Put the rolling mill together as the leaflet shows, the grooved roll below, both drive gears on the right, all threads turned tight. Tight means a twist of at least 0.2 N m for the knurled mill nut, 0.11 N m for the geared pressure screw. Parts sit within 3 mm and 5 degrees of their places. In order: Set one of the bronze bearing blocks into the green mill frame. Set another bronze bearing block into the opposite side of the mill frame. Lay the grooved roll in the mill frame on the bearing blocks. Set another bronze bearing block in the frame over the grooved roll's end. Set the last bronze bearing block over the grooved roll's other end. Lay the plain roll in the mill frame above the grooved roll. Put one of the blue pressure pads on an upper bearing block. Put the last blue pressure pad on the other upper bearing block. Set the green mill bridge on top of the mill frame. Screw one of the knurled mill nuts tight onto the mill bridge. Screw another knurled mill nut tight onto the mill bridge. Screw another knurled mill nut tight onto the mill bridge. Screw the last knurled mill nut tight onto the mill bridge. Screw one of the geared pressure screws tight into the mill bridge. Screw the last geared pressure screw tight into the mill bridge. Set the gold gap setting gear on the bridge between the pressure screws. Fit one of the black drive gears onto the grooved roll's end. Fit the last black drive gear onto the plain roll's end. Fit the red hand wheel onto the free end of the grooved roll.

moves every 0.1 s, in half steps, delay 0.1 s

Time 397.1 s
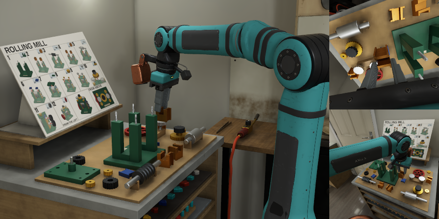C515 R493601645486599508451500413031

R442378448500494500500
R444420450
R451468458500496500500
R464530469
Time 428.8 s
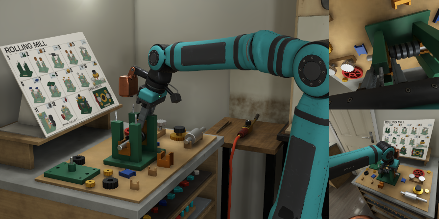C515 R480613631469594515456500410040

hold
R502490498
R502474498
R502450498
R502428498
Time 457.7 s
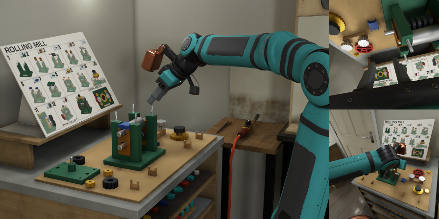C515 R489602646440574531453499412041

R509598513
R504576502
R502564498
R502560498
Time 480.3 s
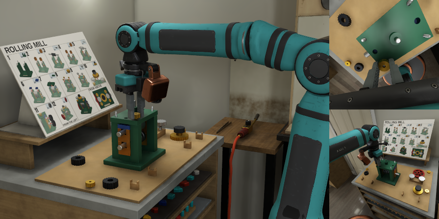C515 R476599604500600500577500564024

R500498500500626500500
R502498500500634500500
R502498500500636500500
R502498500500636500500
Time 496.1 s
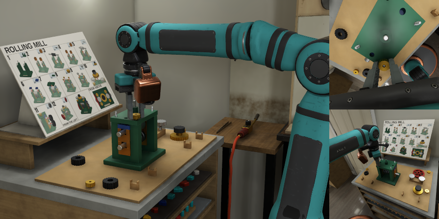C515 R476599604500600500596500529024

R502498498500636500500
R502498498500636500500
R502498498500634500500
R502498498500634500500
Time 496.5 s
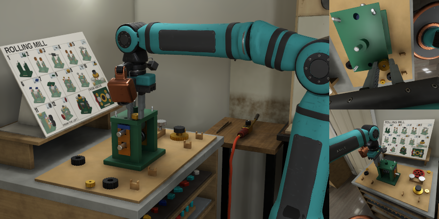C515 R476599604500600500587500451024

R502498498500634500500
R502498498500634500500
R502498498500634500500
R502498498500634502500
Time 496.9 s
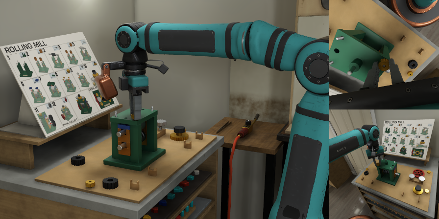C515 R476599604500600500525500403024

R502498498500634502500
R502498498500634502500
R502498498500636500500
R502498496500636500500
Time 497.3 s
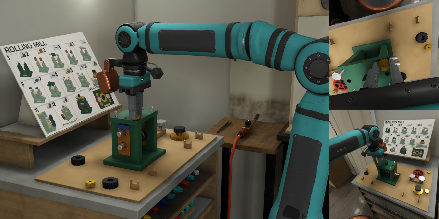C515 R476599604500600500439500421024

R502498496500634500500
R502498496500634500500
R502498496500634500500
R502498496500634500500
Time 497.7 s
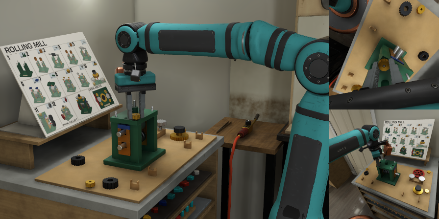C515 R476599604500600500402500480024

R502498496500634500500
R502496496500634500500
R502496496500636502500
R502496496500636502500
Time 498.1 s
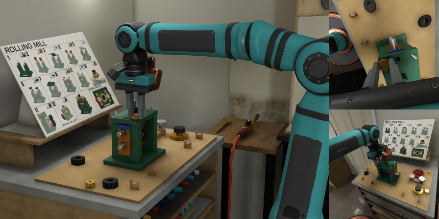C515 R476599604500600500418500557024

R502496496500634502500
R502496496498634500500
R502496498498634500500
R502496498498618500500
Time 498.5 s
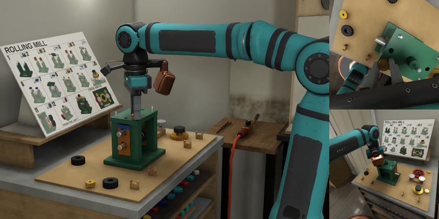C515 R476599604500600501485499599024

R500496498500576500500
hold
hold
R502496498500502500500
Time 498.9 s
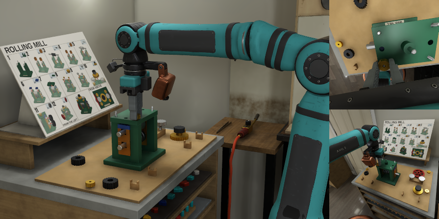C515 R476599604500600500537500593024

hold
hold
hold
R502496498500498500510
R502496498500498500509
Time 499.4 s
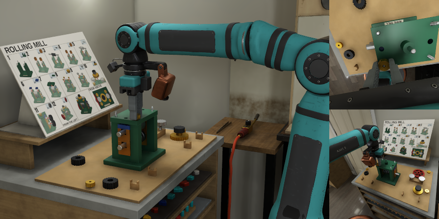C515 R476599604500600500538500592024

hold
hold
R500500498500484500500
R500500498500442500500
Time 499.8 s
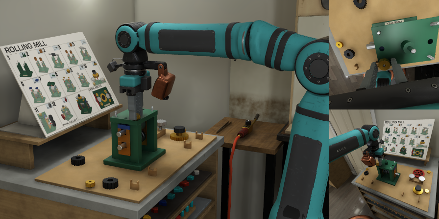C515 R476599604500600500538500593033

R502498498500400500500
R502498500500374500500
R502498500500368500500
R502498500500366500500
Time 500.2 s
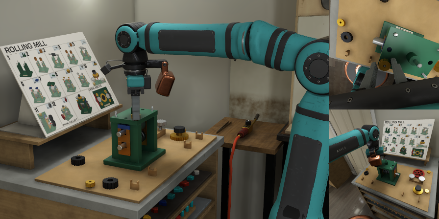C515 R476599604500600500472500596033

R502498498500366500500
R502498498500366500500
R502498498500366500500
R502498500500366500500
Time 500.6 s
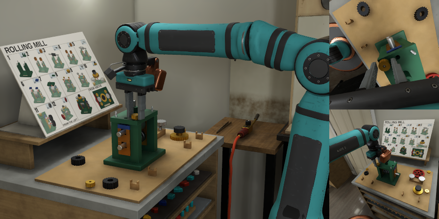C515 R476599604500600500416500554033

R502498500500366502500
R502498498500366502500
R502498498500364502500
R502498498500374500500
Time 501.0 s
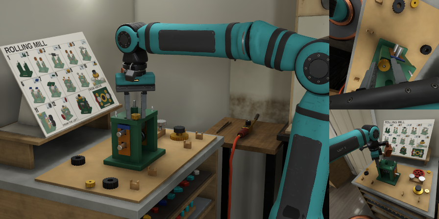C515 R476599604500600500406500467033

R502498500500414500500
R502498500500458500467
hold
hold
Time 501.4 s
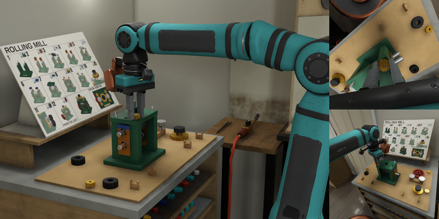C515 R476599604500600500425500434024

hold
R502498498500510500500
R502498498500542500500
R502498498500578500500
R502498498500602500500
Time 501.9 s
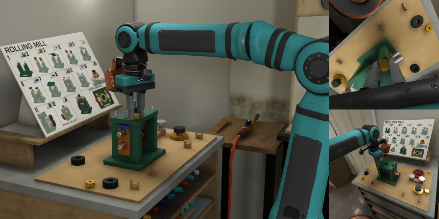C515 R476599604500600500420500440024

R502498498500610500500
R502498498500612500500
R502498498500612500500
R502498498500612500500
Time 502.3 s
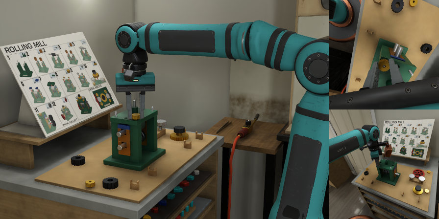C515 R476599604500600500400500499024

R502498498500608500500
R502498498500588500500
R502498498500568500500
R502498498500552500500
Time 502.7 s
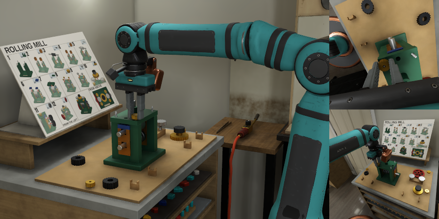C515 R476599604500600500419500559024

R502498498500548500500
R502498498500548500500
R502498498500548500500
R504498498500548500500
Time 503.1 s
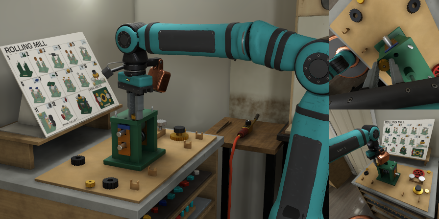C515 R476599604500600500440500580024

R504498498500544500500
R504498498500530500500
hold
hold
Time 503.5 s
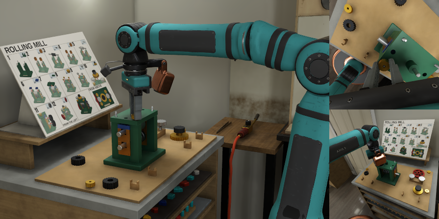C515 R476599604500600500463500593024

hold
R502498498500510500500
R502498498500518500500
R502498498500518500500
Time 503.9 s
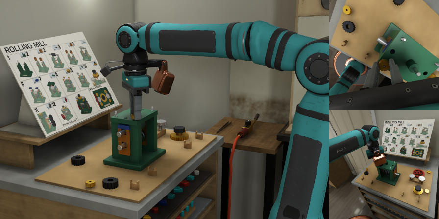C515 R476599604500600500465500594023

hold
hold
hold
R502498498500500500511
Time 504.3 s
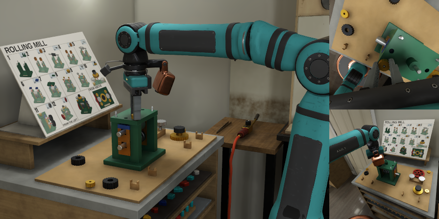C515 R476599604500600500472500596023

hold
hold
hold
R502496498
R502480498
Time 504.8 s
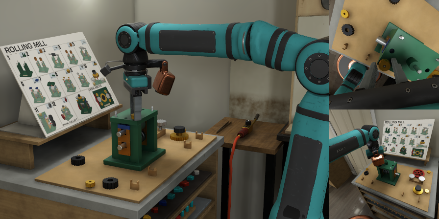C515 R476599604500600500472500596034

R502460498500498500500
R495436492500484500500
R489426483500464500503
R471446462500440500500
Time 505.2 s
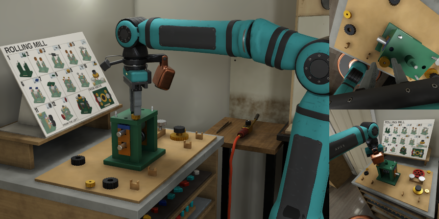C515 R476594604500600500470500595034

R458482441500422500500
R447526428500402500500
R442552426500386500500
R447568430500376500500
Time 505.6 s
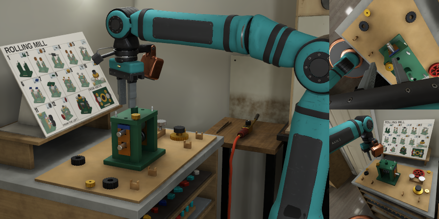C515 R468590594500600500427500569037

R449572434500374500503
R453578437498374500500
R453580439498374500500
R453588439498374500500
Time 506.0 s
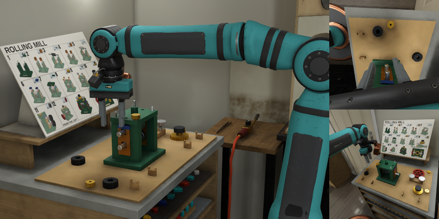C515 R458603583501600500400501500040

R451594437500376502500
R453600437500390502500
R456602441498410502500
R467588454498444502500
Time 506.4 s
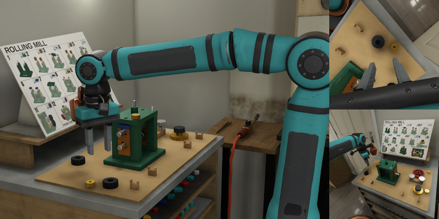C515 R451617573501600501420501440040

R478566470
R491538485500492502500
hold
hold
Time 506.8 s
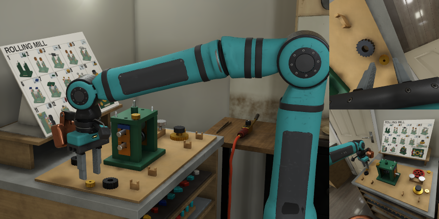C515 R446630567500600500438500422040

hold
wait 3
R500500502
hold
hold
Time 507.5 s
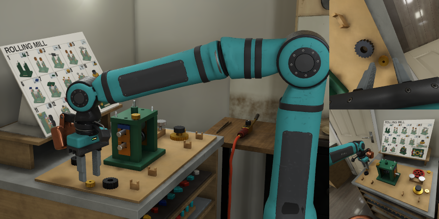C515 R446631567500600500438500422040

hold
hold
R504510500
R504524500
R504530500
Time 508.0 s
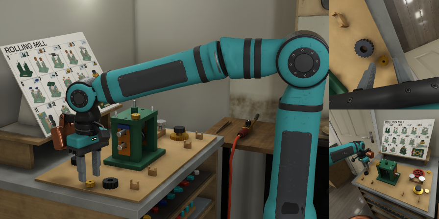C515 R446632567500600500438500422040

R502526500
R502514500
R502506500500500500460
hold
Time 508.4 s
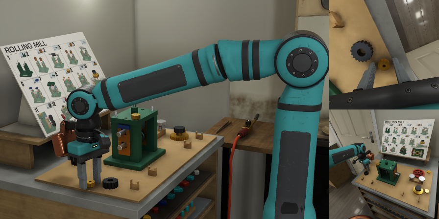C515 R446636567500600500438500422040

hold
hold
R502494500
R502482500
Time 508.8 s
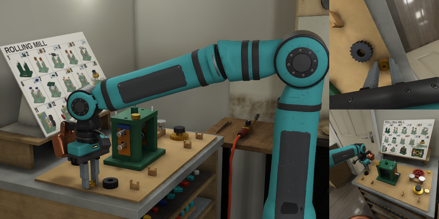C515 R446637567500600500438500422023

R502462502500498500500
R507432508500480500500
R513404517500458500500
R527386536500426500500
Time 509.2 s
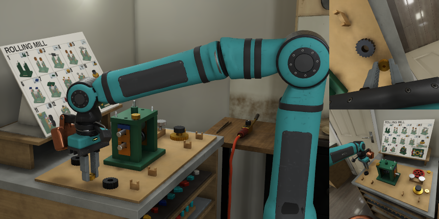C515 R446629568500600500443500418023

R538380553500404500500
R547390565500390500500
R549402571500386500500
R549418571500384498500
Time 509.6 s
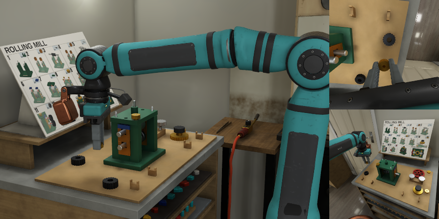C515 R453610577499600500495500400023

R550426573502384498500
R552432572502384498500
R554436574502384500500
R554442576500386500500
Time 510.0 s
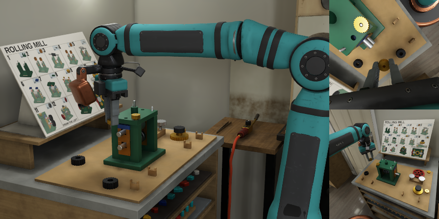C515 R461597590500600500561500421023

R556446576500388498500
R556450582500388498500
R561454586502390498500
R565462595502390500500
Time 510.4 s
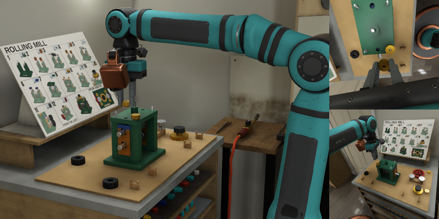C515 R471588603500600499597500477023

R574474607502394500500
R574494609502406500500
R565526593502434498500
R547552565502462498500
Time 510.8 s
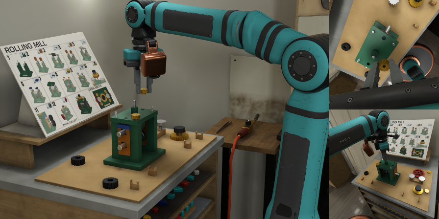C515 R483584621499600499593501537023

R527560534
R511548513
R504528502
hold
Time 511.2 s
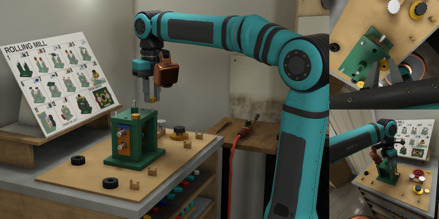C515 R487593628500600500588500547023

hold
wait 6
R502500498
R502504498
R502508498
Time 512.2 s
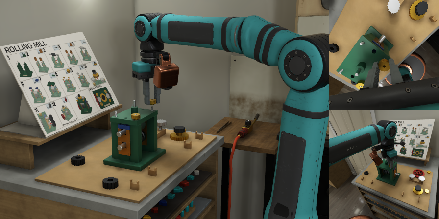C515 R487594628500600500589500546023

R502510498
R502510498
R502510498
R502512498
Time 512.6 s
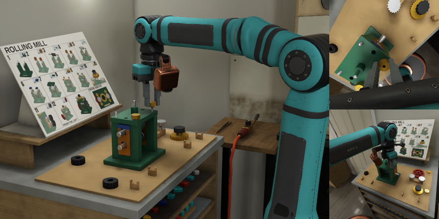C515 R487596627500600500589500546023

R502512498
R502510498
hold
hold
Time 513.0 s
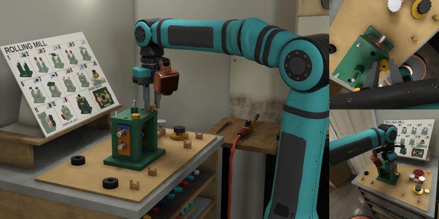C515 R487599627500600500589500546023

R502500498500544500500
R502500498500590500500
R502500498500626500500
R502500498500634500500
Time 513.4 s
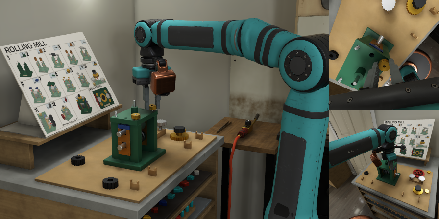C515 R487599627500600500598500517023

R502500498500636500500
R502500498500636500500
R502500498500636500500
R502500498500636500500
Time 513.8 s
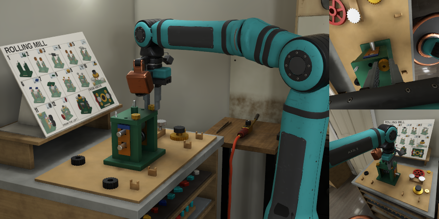C515 R487599627500600500586500449023

R502500498500636500500
R502500498500636500500
R502500498500636500500
R502500498500636500500
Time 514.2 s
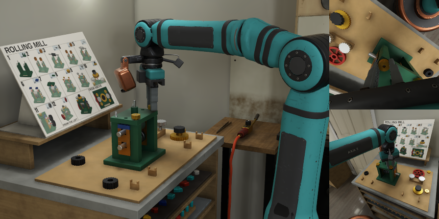C515 R487599627500600500522500403023

R502500498500634500500
R502500498500634500500
R502500498500636500500
R502500498500636500500
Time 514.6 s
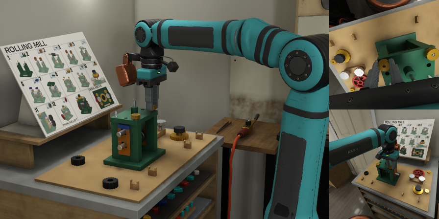C515 R487599627500600500445500416023

R502500498500636500500
R502498498500636500500
R502498498500636500500
R502498498500636500500
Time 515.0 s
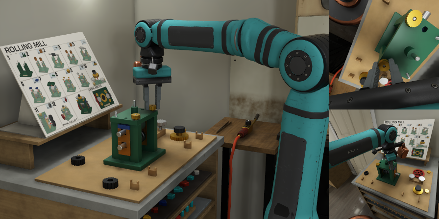C515 R487599627500600500402500482023

R502498498500634500500
R502498498500634500500
R502498498500634500500
R502498498500634500500
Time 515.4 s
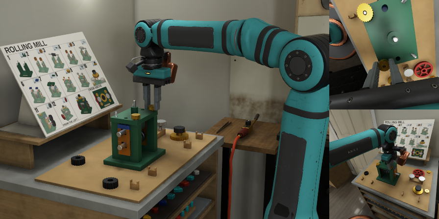C515 R487599627500600500420500559023

R500498498500636500500
R500498498500636500500
R500498498500634500500
R502498498500634500500
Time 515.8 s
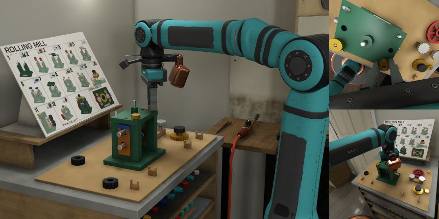C515 R487599627500600500488500599023

R502498498500614500500
R502498498500572500500
hold
hold
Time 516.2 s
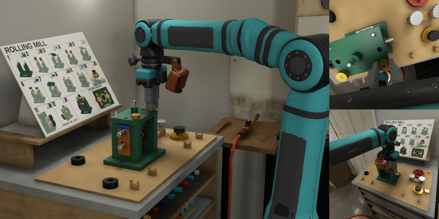C515 R487599627500600500554500584023

hold
R500498498500500500510
R500498498500500500509
hold
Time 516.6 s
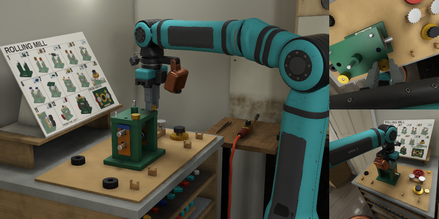C515 R487599627500600500556500583029

hold
R502498498500496500500
R502498498500460500500
R502498498500416500500
